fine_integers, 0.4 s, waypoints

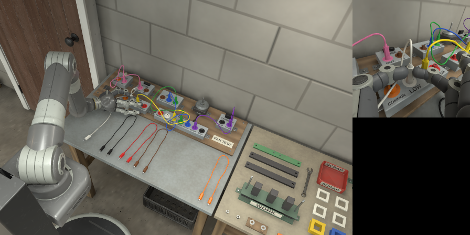R 717 114 75, 81 -56 -17, -57 -82 0, 7, tips 0 -18 159, 30 95 176, 0 12 161, -30 95 176. Base. Camera -219 -559 1289, 59 25 -77, 46 -89 6
71664,11424,7485,20557,-6368,17244,657,0,-1761,15890,3034,9546,17626,0,1226,16119,-3034,9477,17580,0,0,0

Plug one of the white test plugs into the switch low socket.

71033,11774,8085,20576,-6386,17272,1856,0,-2263,15841,3034,11361,16598,0,1932,16006,-3034,11208,16649,-11,1,-6
